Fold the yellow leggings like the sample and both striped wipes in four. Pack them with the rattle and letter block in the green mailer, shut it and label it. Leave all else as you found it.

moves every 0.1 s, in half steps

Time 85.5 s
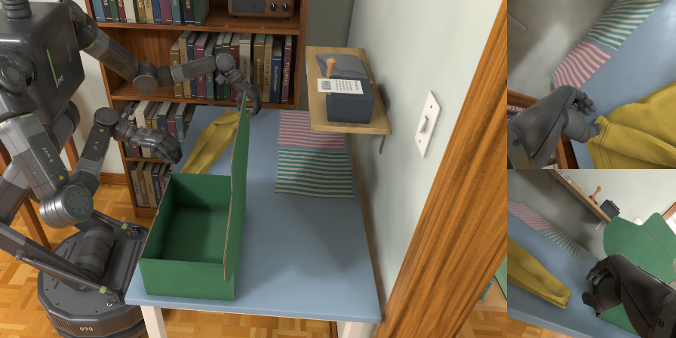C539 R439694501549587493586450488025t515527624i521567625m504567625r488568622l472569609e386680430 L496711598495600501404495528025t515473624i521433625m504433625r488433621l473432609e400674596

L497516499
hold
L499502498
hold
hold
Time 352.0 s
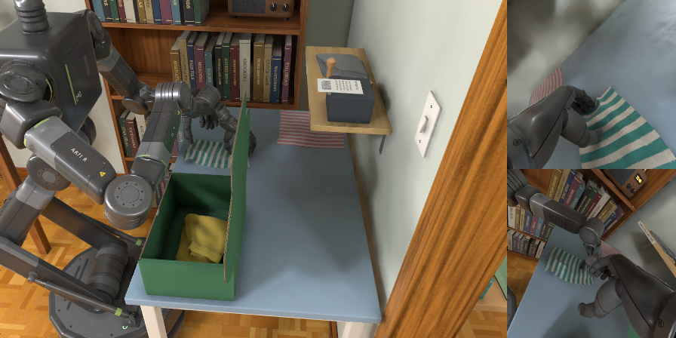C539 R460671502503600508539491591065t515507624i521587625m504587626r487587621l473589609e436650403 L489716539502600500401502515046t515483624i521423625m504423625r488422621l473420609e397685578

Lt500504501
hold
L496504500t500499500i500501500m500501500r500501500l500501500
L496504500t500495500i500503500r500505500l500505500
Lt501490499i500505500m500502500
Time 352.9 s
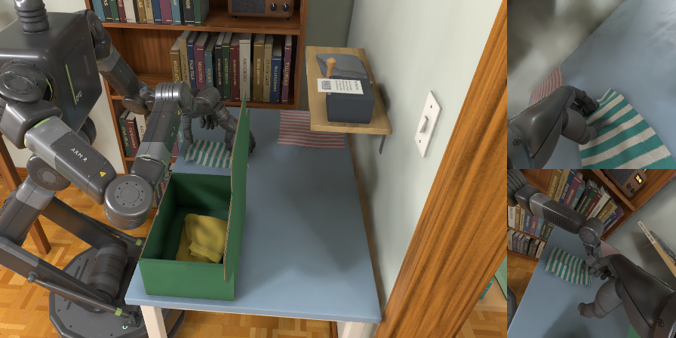C539 R460671502503600508539491591065t515507624i521587625m504587626r487587621l473589609e436650403 L489716539502600500401502515029t516472623i521429625m504426625r488429621l472427609e396685578

Lt500502501r500502500l500502500
Lt499505501i500498500m500499500r500498500l500498500
L496502500t499508502i500497501m500498501r500495500l500494500
Lt499508501i500496501m500498501r500494500l500494500
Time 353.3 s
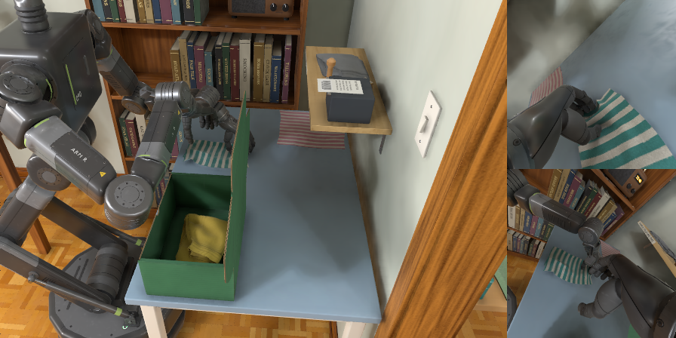C539 R460671502503600508539491591065t515507624i521587625m504587626r487587621l473589609e436650403 L489716539502600500401502515035t515477624i521427625m504426625r488427621l472425609e396685579

Lt500507501m500498501
Lt500506500i500497500
Lm500498500
hold
Li500498500
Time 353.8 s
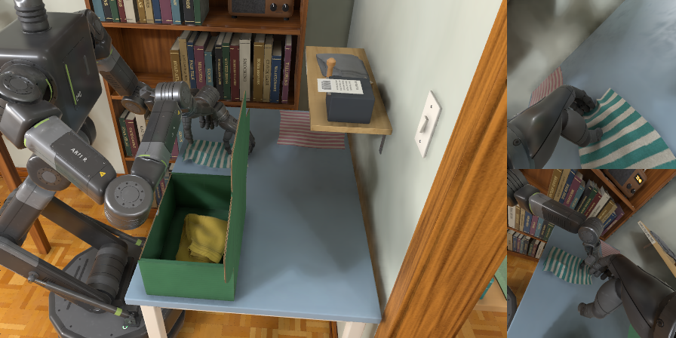C539 R460671502503600508539491591065t515507624i521587625m504587626r487587621l473589609e436650403 L489716539502600500401502515043t515482624i521425625m504425625r488424621l472423609e396685579

Lt501502501
Lt501499500i500500501r500504500l500503500
L496504500t501493500i500503500m500501500r500505500l500505500
Lt501488498i500506499m500503499
Lt501487498i500508499m500504500r500503500l500503500
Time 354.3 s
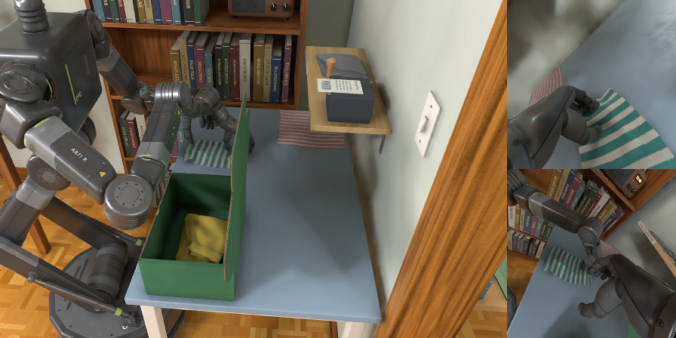C539 R460671502503600508539491591065t515507624i521587625m504587626r487587621l473589609e436650403 L488716539502600500401502515032t515474623i521428625m504426624r488429621l472427609e396685579

Lm500504500r500503500l500503500
L498502501t500498500m500503500r500503500l500503500
Li500501500
L496502500t499505501i500499500m500500501r500499500l500499500
Lt499508502i500497501m500499501r500496500l500496500
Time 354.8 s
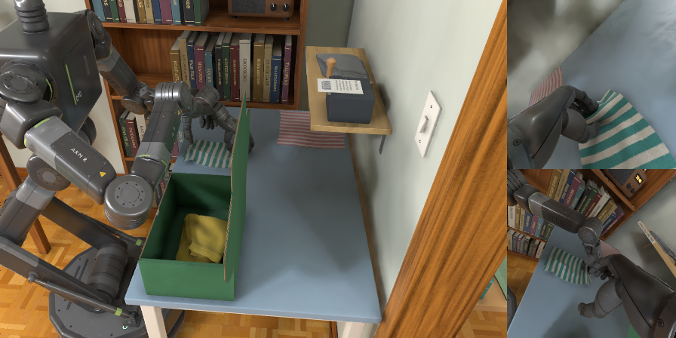C539 R460671502503600508539491591065t515507624i521587625m504587626r487587621l473589609e436650403 L488716539502600500401502515025t516471623i521431625m504430625r488432621l472430609e396685579

L496502500t499508502i500497501m500498501r500495500l500495500
Lt500506501i500497501
L497504502t500503500i500499500m500501500r500500501l501500500
L497504502m500501500r500501500l500501500
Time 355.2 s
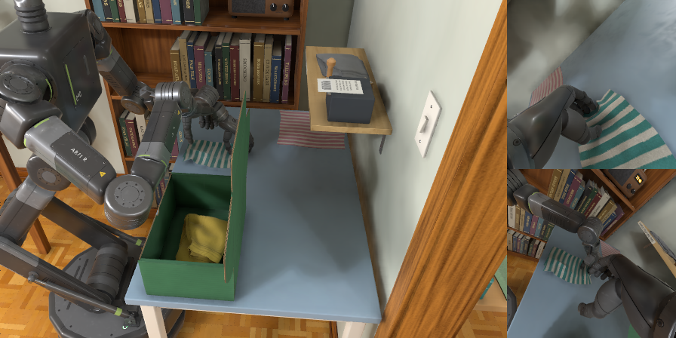C539 R460671502503600508539491591065t515507624i521587625m504587626r487587621l473589609e436650403 L488716539502600500401502515033t515477624i521429625m504429625r488428622l473426609e396685579

hold
L496504500m500501500
Lt500499500i500501500r500504500l500505500
Lt501493499i500503499m500502499r500505500l500506500
L496504500t501489498i500506499m500503499
Lt501488497i500506499m500503499r500503500
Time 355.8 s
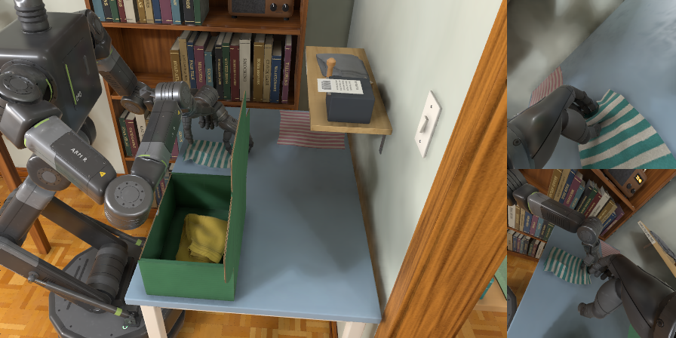C539 R460671502503600508539491591065t515507624i521587625m504587626r487587621l473589609e436650403 L488716539502600500401502515026t515472623i521431625m504431624r488433621l472432609e395685579

L497502502i500505499m500503500l500501500
Lt500497500i500503500r500502500l500502500
Lt500498500i500503500m500502500r500502500
L496502500t500498500m500502500r500502500l500502500
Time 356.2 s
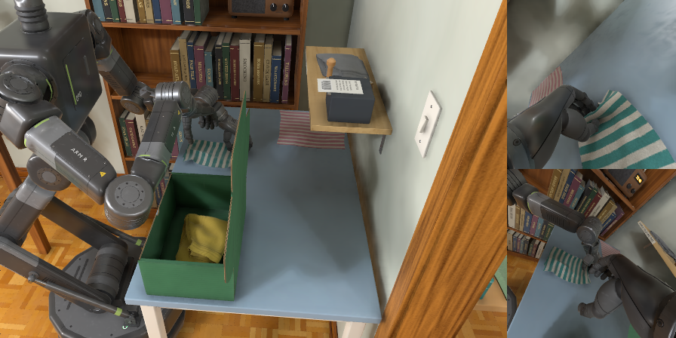C539 R460671502503600508539491591065t515507624i521587625m504587626r487587621l473589609e436650403 L488716539502600500401502515015t516464622i521436624m504434624r488436622l472434609e395685579

Lt500500501r500503500l500502500
L496502500t500503501i500500501l500502500
Lr500502500l500502500
Lt500503501m500500501
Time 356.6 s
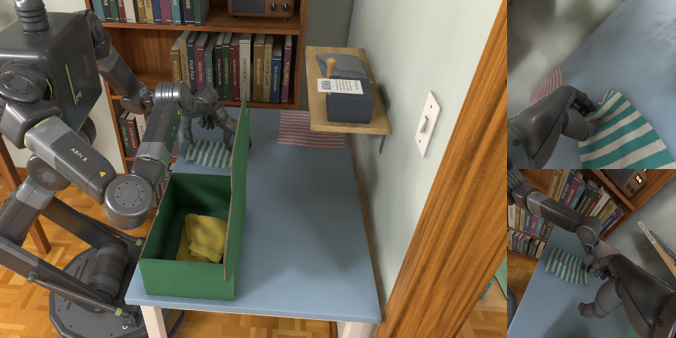C539 R460671502503600508539491591065t515507624i521587625m504587626r487587621l473589609e436650403 L487716539502600500401502515015t516466623i521437625m504435624r488438622l472436609e395685579

L496502500t499504501i500498500r500498500l500498500
Lt499505502i500497501m500499501r500495500l500495500
Lt499505501r500495500
L496504500t500505501i500497501
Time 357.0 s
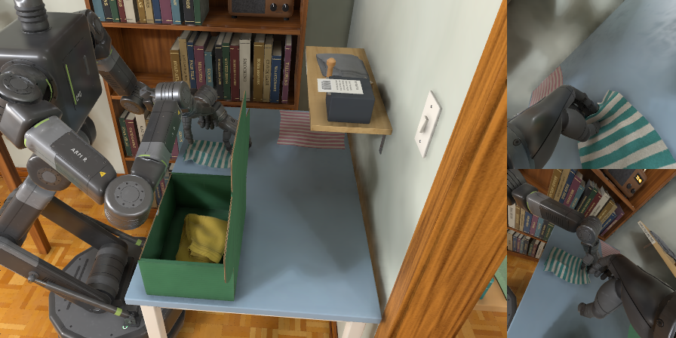C539 R460671502503600508539491591065t515507624i521587625m504587626r487587621l473589609e436650403 L487716539502600500401502515020t515470624i521436625m504434625r488434622l472432609e395685579

Li500497500m500499500
Lt500504500m500499500
Li500497500m500499500
hold
Lt500503501
hold
Lt501500500i500499500r500503500l501503500
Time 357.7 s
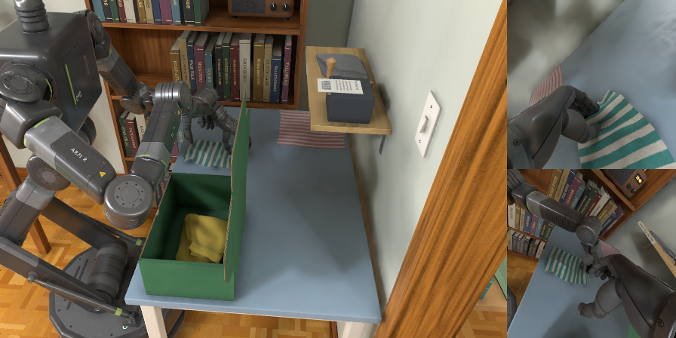C539 R460671502503600508539491591065t515507624i521587625m504587626r487587621l473589609e436650403 L487716539502600500401502515024t515473624i521433625m504433625r488433622l472432609e394685579

Lt501494499i500503500m500502500r500505500l501505500
L497504502t501489497i500506499m500503499
Lt501489497i500506499m500503499l500502500
Lt501492498i500505499m500503499r500502500l500501500
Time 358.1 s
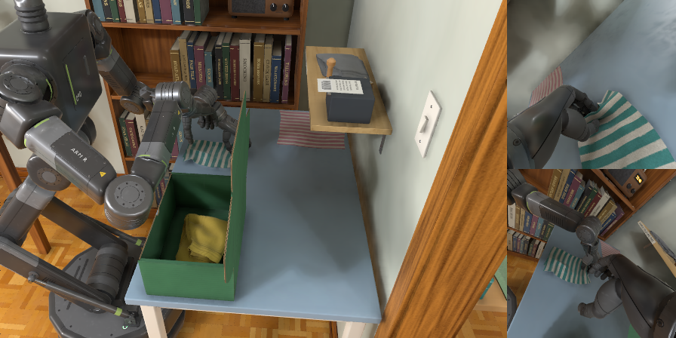C539 R460671502503600508539491591065t515507624i521587625m504587626r487587621l473589609e436650403 L487716539502600500401502515012t516464622i521438624m504436624r488438622l473436609e394685579

Lt500496499m500502500l500501500
L496502500i500503499m500502500r500502500l500502500
Lt500498500m500502500
L496502500501500502500t500499500i500502500
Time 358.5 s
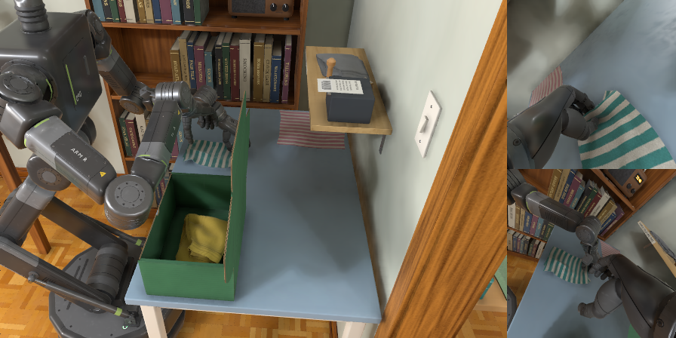C539 R460671502503600508539491591065t515507624i521587625m504587626r487587621l473589609e436650403 L487716539502600500401502515007t516461621i521439624m504438624r488440622l473438609e394685579

Lr500501500l500501500
Lt500497500i500503500m500502500r500502500l500502500
L496502500t500498500i500502500
Lt500499500
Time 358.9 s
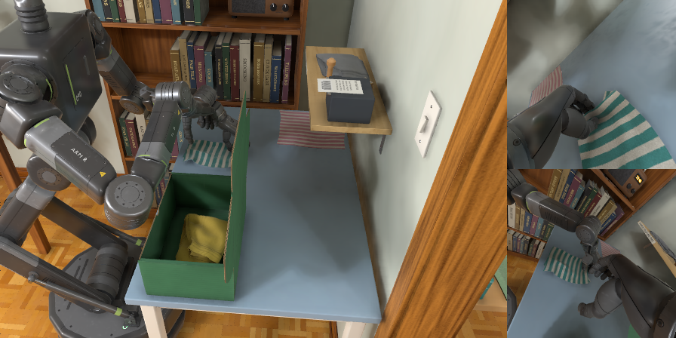C539 R460671502503600508539491591065t515507624i521587625m504587626r487587621l473589609e436650403 L486716539502600500401502515005t516460622i521441624m504440624r488442622l473440609e394685579

Lt500501501m500501501r500502500l500502500
Lt500502501i500501500
Lt500503501i500500501r500501500l500501500
L496502500t499504501i500499500m500499500r500497500l500497500
Lt499505501i500498500m500498500r500495500l500495500
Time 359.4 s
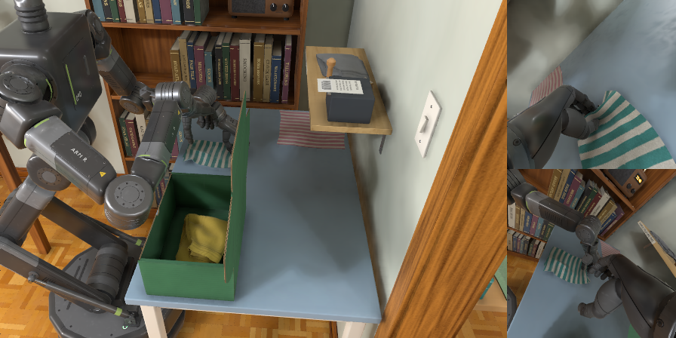C539 R460671502503600508539491591065t515507624i521587625m504587626r487587621l473589609e436650403 L486716539502600500401502515008t515464623i521441625m504440625r488442622l472440609e394685579

Lt499502501i500500501m500500501r500498500l500497500
L497502502t500499500i500501500r500504500l500503500
L494504501t501493498i500503499m500502499
L494504501t501488496i500506498m500504498r500504500l500505500
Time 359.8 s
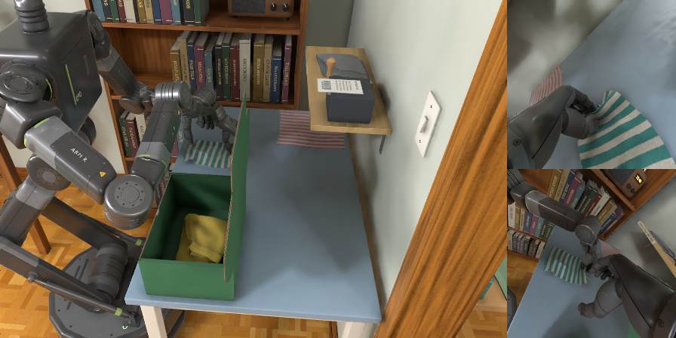C539 R460671502503600508539491591065t515507624i521587625m504587626r487587621l473589609e436650403 L486716539502600500401502515005t515462623i521442624m504441624r488444622l472442609e394685580

L494504501t501489497m500503499
Ll500501500
L494502501
Lr500501500
